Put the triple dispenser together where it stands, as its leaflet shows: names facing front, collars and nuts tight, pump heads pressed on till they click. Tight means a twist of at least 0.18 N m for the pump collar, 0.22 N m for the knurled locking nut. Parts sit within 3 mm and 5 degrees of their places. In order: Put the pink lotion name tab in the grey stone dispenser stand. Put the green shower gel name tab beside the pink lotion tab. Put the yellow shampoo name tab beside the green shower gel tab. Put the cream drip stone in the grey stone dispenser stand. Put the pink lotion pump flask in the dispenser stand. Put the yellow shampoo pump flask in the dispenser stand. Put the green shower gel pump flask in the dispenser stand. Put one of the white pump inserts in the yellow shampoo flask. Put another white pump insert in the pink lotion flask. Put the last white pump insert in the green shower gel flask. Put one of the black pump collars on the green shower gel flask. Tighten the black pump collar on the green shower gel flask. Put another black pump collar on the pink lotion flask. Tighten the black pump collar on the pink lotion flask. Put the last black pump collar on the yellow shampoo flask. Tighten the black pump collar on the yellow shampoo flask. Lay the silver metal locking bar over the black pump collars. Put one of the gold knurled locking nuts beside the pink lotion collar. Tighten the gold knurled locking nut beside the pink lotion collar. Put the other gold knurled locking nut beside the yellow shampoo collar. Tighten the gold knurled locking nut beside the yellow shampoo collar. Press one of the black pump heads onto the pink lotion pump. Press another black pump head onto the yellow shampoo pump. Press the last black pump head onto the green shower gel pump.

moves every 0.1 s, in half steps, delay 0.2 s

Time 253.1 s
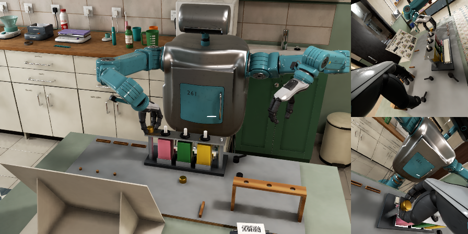C528 R478669548502600501544498590032t515524624i524571626m506571625e439625585 L590646524500600500586500551043t515482624i524424625m506424625e657619586

R500496500499420504500e558438491
R498498500499448502500
R498500499499476502500e511484503
hold
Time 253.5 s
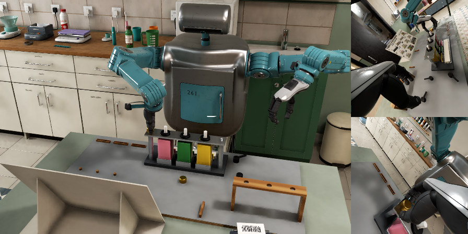C528 R478669548500600502487498599032t515524624i524571626m506571625e450614582 L591646524500600500586500551043t515482624i524424625m506424625e657619586

hold
Rt500501500i500499500m500499500
R498500499500502500500t500506500i500494500m500493500
Rm500490500
